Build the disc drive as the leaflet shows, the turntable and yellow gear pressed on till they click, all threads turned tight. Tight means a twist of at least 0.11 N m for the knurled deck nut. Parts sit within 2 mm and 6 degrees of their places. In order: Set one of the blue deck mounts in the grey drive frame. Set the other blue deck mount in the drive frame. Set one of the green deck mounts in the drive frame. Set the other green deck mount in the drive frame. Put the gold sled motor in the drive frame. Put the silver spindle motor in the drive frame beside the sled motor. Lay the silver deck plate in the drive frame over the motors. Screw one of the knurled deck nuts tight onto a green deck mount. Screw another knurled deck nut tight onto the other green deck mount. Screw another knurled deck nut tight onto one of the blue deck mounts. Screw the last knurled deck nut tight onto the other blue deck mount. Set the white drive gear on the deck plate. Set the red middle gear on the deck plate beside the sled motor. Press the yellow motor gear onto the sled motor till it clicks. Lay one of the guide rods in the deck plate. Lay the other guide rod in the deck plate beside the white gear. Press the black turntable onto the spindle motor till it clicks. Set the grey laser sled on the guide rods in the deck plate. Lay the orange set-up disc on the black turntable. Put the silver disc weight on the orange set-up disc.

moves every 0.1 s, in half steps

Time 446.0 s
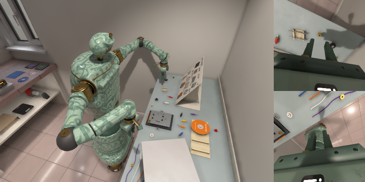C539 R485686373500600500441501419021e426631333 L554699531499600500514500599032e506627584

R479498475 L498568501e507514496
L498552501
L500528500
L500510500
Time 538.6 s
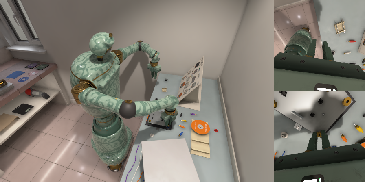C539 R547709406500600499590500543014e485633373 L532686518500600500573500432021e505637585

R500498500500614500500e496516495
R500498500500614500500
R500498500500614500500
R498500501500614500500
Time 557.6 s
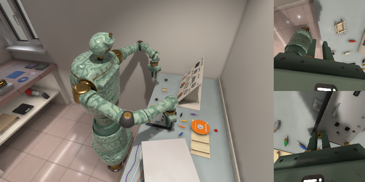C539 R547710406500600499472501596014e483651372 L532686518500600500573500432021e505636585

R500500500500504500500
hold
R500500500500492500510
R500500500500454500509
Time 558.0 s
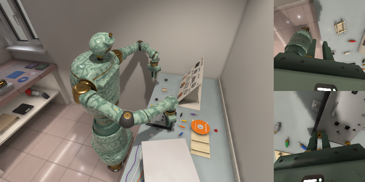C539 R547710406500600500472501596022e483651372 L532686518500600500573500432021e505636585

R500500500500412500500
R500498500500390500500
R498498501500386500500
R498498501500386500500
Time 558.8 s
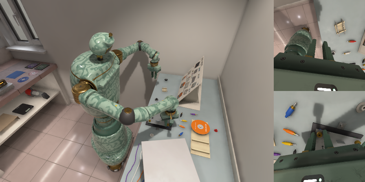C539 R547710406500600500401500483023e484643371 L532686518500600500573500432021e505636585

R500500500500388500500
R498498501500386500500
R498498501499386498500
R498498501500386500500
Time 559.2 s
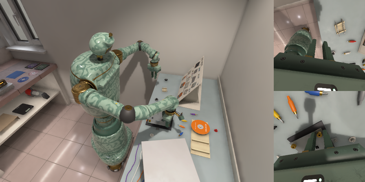C539 R547710406500600499455499411023e484640372 L532686518500600500573500432021e505636585

R500498500500386500500
R500500500502386499500
R500500500502386499500
R498498501500388500500
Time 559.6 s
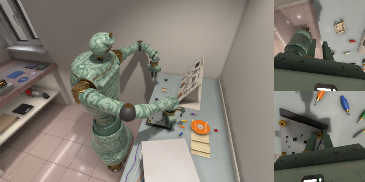C539 R547710405500600500536500407023e485637372 L532686518500600500573500432021e505636585

R498498501500388500500
R498498501500386500500
R500498500500386500500
R500498500500386500500
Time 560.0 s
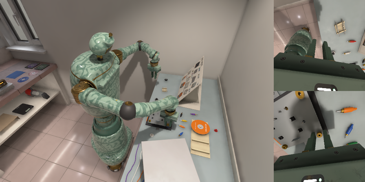C539 R547710406500600499593499464023e485635373 L532686518500600500573500432021e505636585

R500500500500386500500
R500500500502386499500
R497498499500402500486
R497498499500480500500
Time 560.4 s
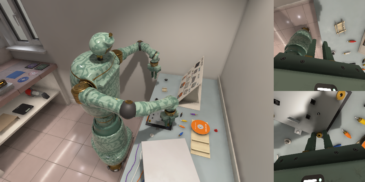C539 R547710406501600499591500542014e485633373 L532686518500600500573500432021e505636585

R498498501500564500500
R500498500500606500500
R500498500500614500500
R500498500500614500500
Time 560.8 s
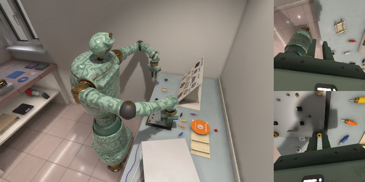C539 R547710406500600499598500482014e485634373 L532686518500600500573500432021e505636585

R498498501500614500500
R498498501500614500500e498516494
R498498501500614500500
R498498501500612500500
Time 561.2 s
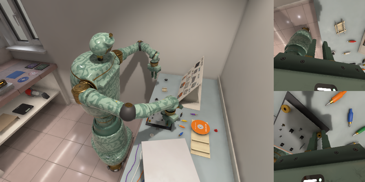C539 R547710406500600499561499421014e485637372 L532686518500600500573500432021e505637585

R498498501500612500500
R498500501500614500500
R498500501500614500500
R498500501500614500500
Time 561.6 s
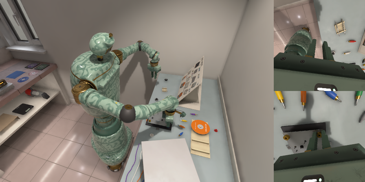C539 R547710406500600500472500404014e485640372 L532686518500600500573500432021e505637585

R498500501500614500500
R498500501500614500500
R500500500500610500500
R500498500500490500500
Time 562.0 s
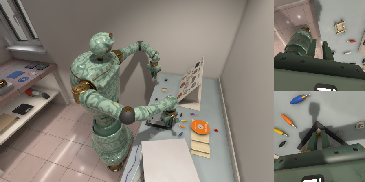C539 R547710406500600499411500454014e484642371 L532686518500600500573500432021e505637585

hold
hold
R498498501
hold
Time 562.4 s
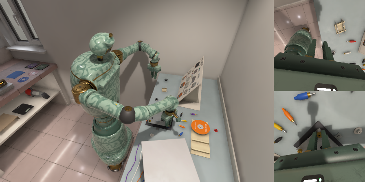C539 R547710406500600499424500435014e484641371 L532686518500600500573500432021e505637585

R498498501500500500510
R498498501500500500507
hold
hold
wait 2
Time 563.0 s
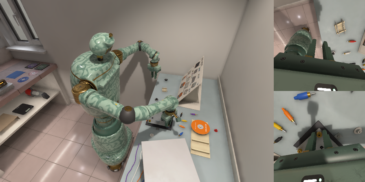C539 R547710406500600499424500435021e484641371 L532686518500600500573500432021e505637585

R500486500
R497472499
R488464495
R475466489
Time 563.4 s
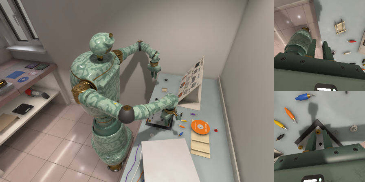C539 R546705405500600499424500435021e484638370 L532686518500600500573500432021e505637585

R453472477
R432480465500500500508
R417490457
R415500456
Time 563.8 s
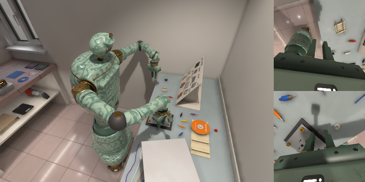C539 R531701397501600499424500435029e474635357 L532686518500600500573500432021e505637585

R422510460
R432518465
R450528476
R470532484
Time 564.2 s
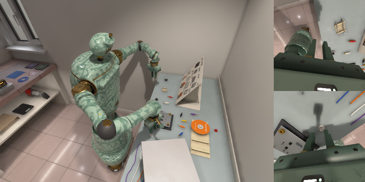C539 R519706391501600500424500435029e463637347 L532686518500600500573500432021e505637585

R486522494
hold
hold
hold
R500518500
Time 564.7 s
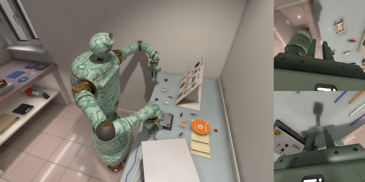C539 R518708391501600500424500435029e462638346 L532686518500600500573500432021e505637585

R500534500
R500536500
R498526501
R498516501
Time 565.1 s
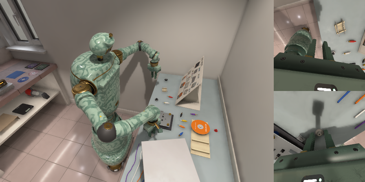C539 R518715390500600500424500435029e462642347 L532686518500600500573500432021e505637585

hold
hold
R500498500500500500479
hold
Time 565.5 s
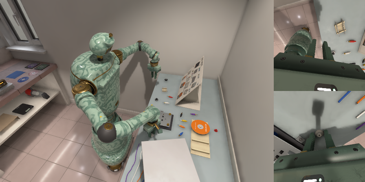C539 R518715390500600500424500435023e462642347 L532686518500600500573500432021e505637585

hold
hold
hold
R498500501500500500496
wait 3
R500488500
R500476500
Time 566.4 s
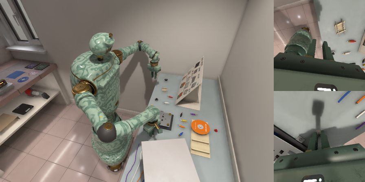C539 R518715390500600500424500435011e462642347 L532686518500600500573500432021e505637585

R501464504
R502456512
R508448533
R520446557
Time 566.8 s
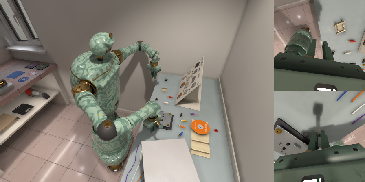C539 R519706394500600500424500435011e464638348 L532686518500600500573500432021e505637585

R529460577500498500500
R531476591
R533488597
R535496596
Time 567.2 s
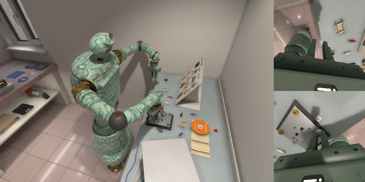C539 R526700412500600499425500434011e476635359 L532686518500600500573500432021e505637585

R530500589500498500500
R527500579
R522502564
R518506549
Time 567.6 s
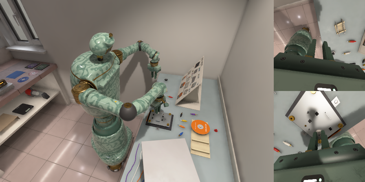C539 R532700429500600499425499433011e486636373 L532686518500600500573500432021e505637585

R508504527
hold
hold
hold
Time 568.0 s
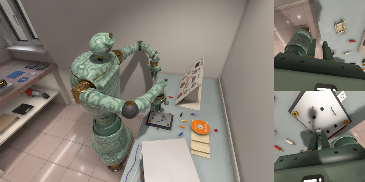C539 R533701432500600500425500433011e487637376 L532686518500600500573500432021e505637585

hold
hold
R500502500
R500506500
R500508500502500499500
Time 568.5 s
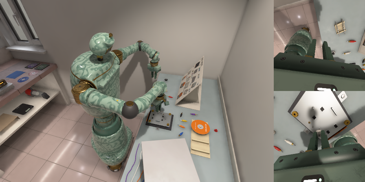C539 R533702432500600500425500433011e487637376 L532686518500600500573500432021e505637585

R500508500
R500508500
R500510500
R498510501
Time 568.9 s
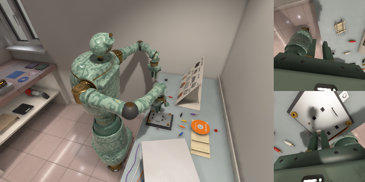C539 R533704432500600500425500433011e487639376 L532686518500600500573500432021e505637585

R498510501
R498510501
R500510500
R500510500
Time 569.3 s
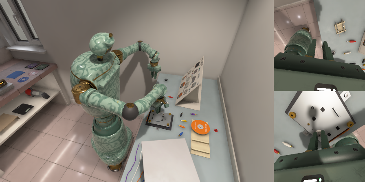C539 R533706432500600500425500433011e487640376 L532686518500600500573500432021e505637585

R500508500
R498506501
R498506501
R498506501
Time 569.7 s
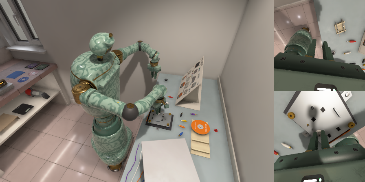C539 R533708432500600500425500433011e487641377 L532686518500600500573500432021e505637585

R500506500
R500506500
R500508500
R498506501
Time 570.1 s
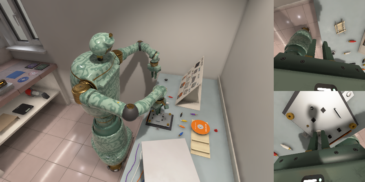C539 R533709432500600500425500433011e487642377 L532686518500600500573500432021e505637585

hold
hold
R500502500500500500510
R500502500500500500507
hold
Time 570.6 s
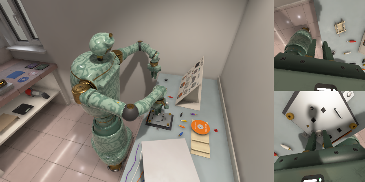C539 R533710432500600500426500433021e487643377 L532686518500600500573500432021e505637585

hold
hold
hold
hold
hold
